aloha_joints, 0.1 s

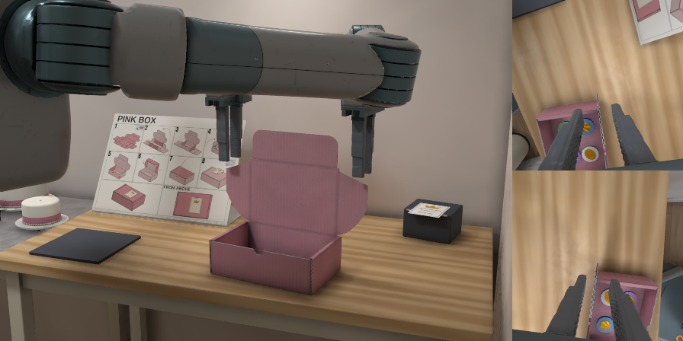R joints 83 31 -79 74 82 -96 -61, 729 -231 230, 0 -1 -100, -97 -22 1, 33. L joints 96 22 -100 88 95 -82 -12, 656 82 232, 0 0 -100, 97 22 0, 40. Torso joints 766. Base. Camera -368 -933 529, 72 66 -23, 67 -74 0
[1.669, 0.385, -1.745, 1.534, 1.663, -1.434, -0.211, 0.32, 1.455, 0.539, -1.375, 1.291, 1.432, -1.675, -1.061, 0.25, 0.766, 0.000, 0.000, 0.000]

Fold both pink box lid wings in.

[1.669, 0.385, -1.745, 1.532, 1.661, -1.434, -0.214, 0.30, 1.454, 0.540, -1.375, 1.296, 1.429, -1.672, -1.060, 0.25, 0.766, 0.000, 0.000, 0.000]
